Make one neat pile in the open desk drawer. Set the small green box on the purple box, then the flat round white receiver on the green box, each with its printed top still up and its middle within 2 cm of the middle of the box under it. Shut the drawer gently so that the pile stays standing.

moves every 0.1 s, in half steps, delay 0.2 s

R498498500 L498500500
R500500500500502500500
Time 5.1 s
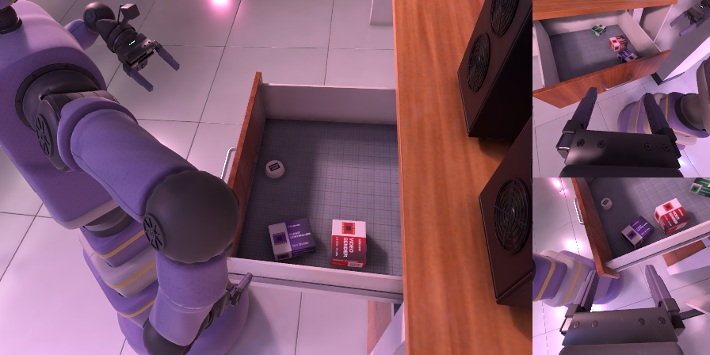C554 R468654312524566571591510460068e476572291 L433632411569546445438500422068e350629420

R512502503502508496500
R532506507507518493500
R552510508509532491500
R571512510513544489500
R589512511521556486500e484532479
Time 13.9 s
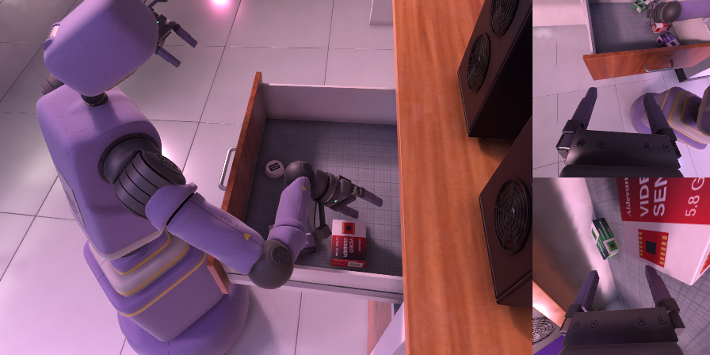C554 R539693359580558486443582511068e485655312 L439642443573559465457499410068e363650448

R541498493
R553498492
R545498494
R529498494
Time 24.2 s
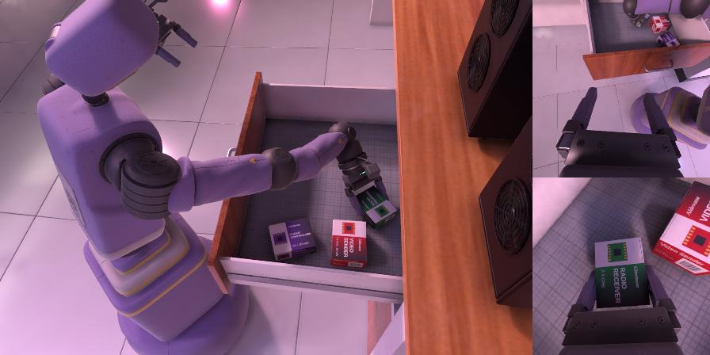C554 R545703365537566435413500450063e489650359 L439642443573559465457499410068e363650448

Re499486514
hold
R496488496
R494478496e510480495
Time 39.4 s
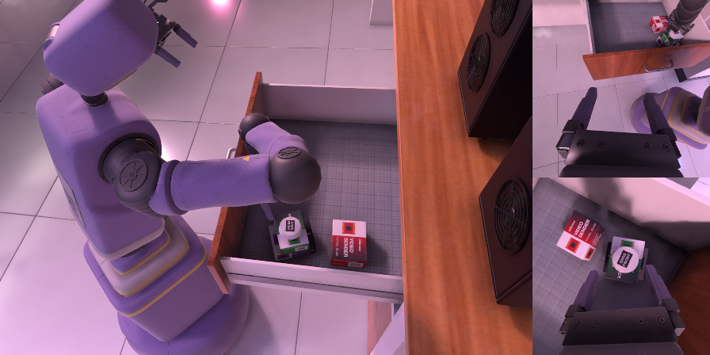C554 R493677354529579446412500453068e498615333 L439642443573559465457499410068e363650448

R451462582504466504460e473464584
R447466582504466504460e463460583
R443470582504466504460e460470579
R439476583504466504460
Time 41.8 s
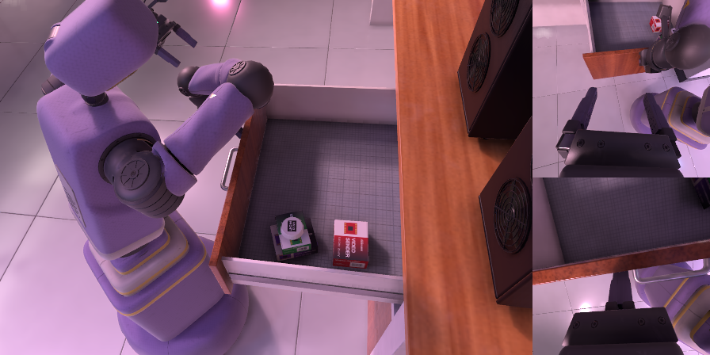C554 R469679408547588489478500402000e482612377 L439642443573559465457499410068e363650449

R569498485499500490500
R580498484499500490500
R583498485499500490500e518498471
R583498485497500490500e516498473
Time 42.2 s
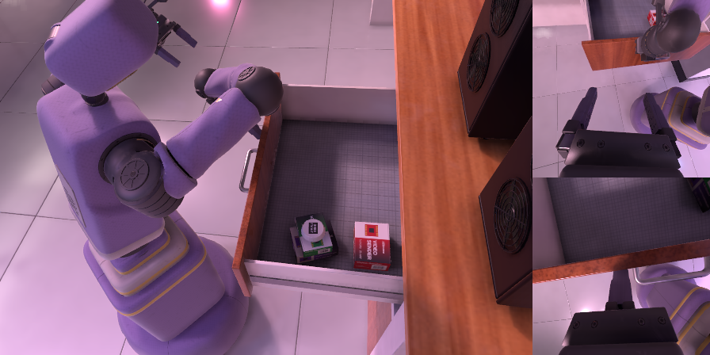C554 R482679406552585489479500402000e486611371 L439642443573559465457499410068e363650449

R584498483497500488500e514502477
R584498483499502488500e518512473
R583498485499500490500e520522470 Le502498502
R583498485499500490500e521530468
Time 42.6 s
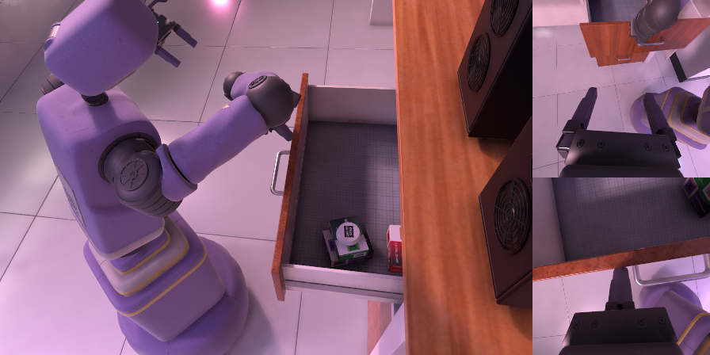C554 R500679403558580487478500402000e490611364 L439642443573559465457499410068e363650448

R584498483499500488500e516528473
R584498483499500488500e512524481
R584498483499500490500e509524483
R581498484499500490500e507526489
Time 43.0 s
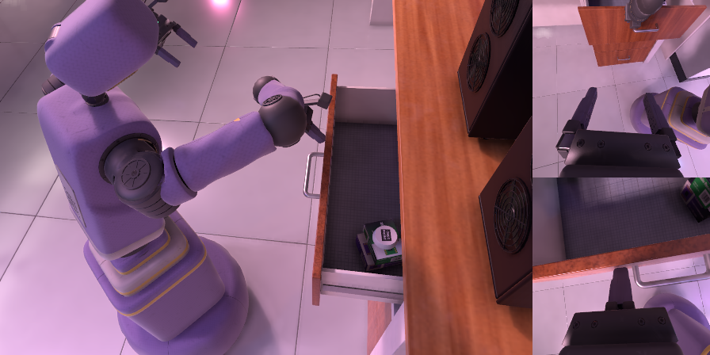C554 R519679400564575486478501402000e495616357 L439642443573559465457499410068e363650448

R583498485499502488500e502522498
R581498484499502488500e500520504
R575498486499500490500e499524508
R567498487499498490500e499528508
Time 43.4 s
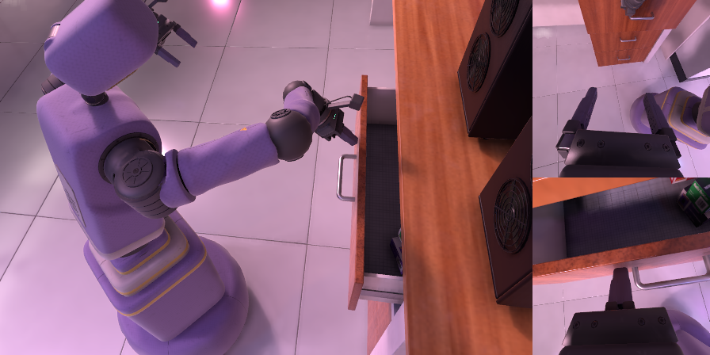C554 R538679396570570484477501403000e496620354 L439642443573559465457499410068e363650448

R553498490501500492500e497528510
R543498491500500494500e497528514
R533498495500500496500
R525498494500500496500
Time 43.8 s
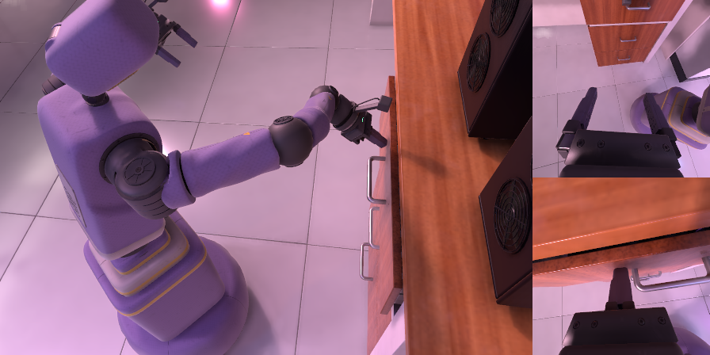C554 R553679394574565483477501403000e496625354 L439642443573559465457499410068e363650448

R518498495500500496500
R514498495
R512498495
R514498495500500498500
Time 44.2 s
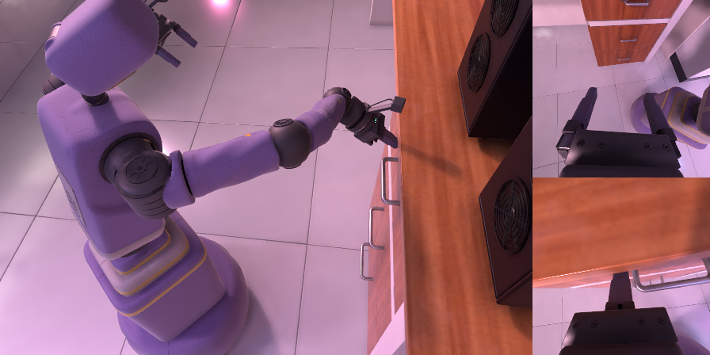C554 R560679393576563483477501403000e496628356 L439642443573559465457499410068e363650448

R514498495
L502500498
hold
hold
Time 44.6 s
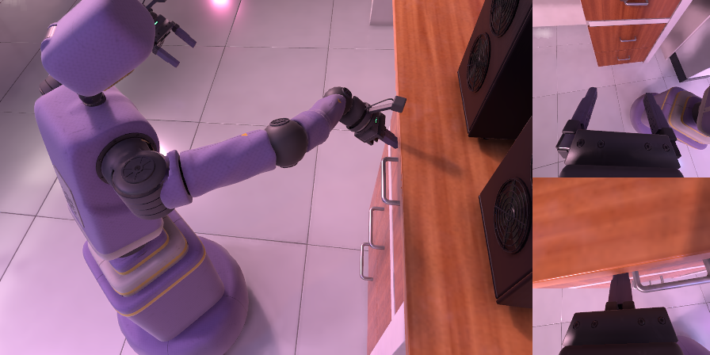C554 R560679393576563483477501403000e495629357 L438642443573559465457499410068e363650449

R506498496
R494496500500498496540
R470492504500498496540
R443490508500500498540
R431486511502500498540 L494498496
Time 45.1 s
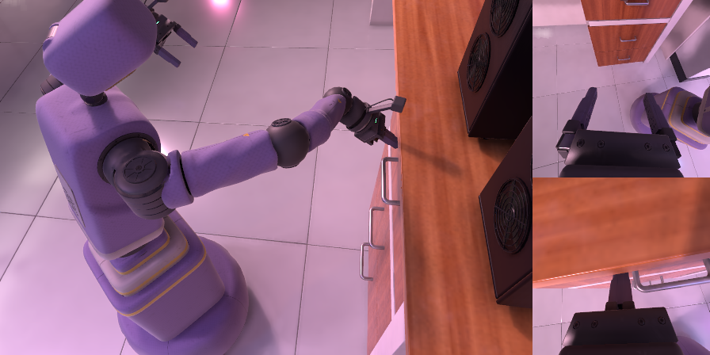C554 R560679393576562483477501403000e496628356 L439643443573559465457499410068e363650449

R433488509502500500540
R449492508500500500530 L498498498
R468494503
R484498501
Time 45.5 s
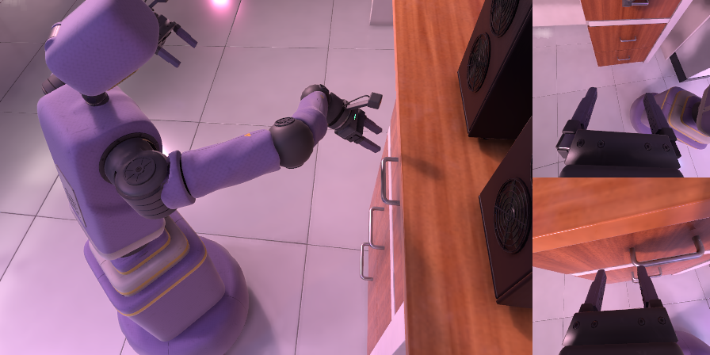C554 R547677395577562484478502402052e497624353 L439642443573559465457499410068e363650448

hold
hold
hold
R498498496
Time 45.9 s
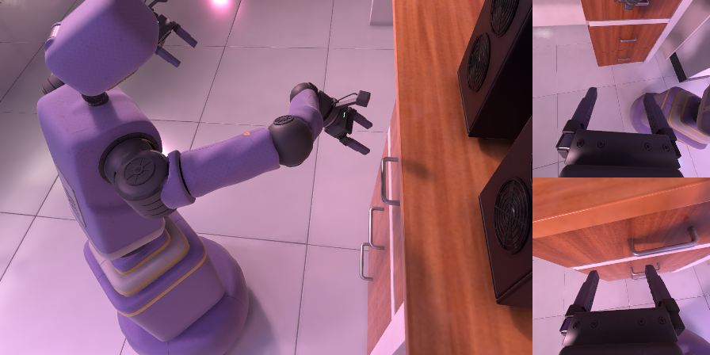C554 R543676396577561483478502403068e497623353 L439642443573559465457499410068e363650448

hold
R498498498
hold
hold
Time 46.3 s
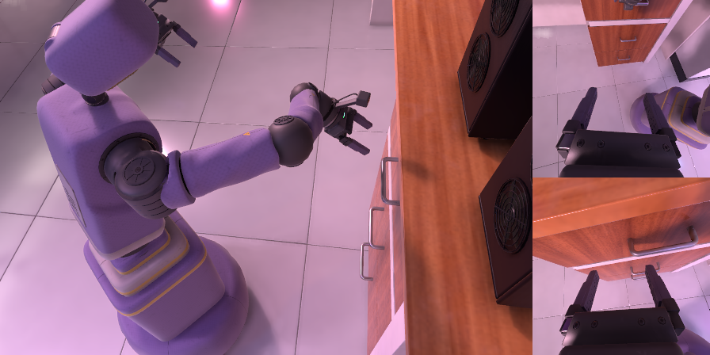C554 R543676396577561483478502403068e497623353 L439642443573559465457499410068e363650448

hold
hold
hold
hold
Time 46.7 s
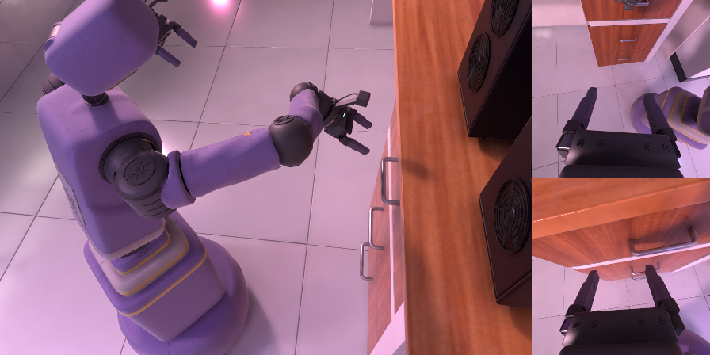C554 R543676396577561483478502403068e497623353 L439642443573559465457499410068e363650448

done
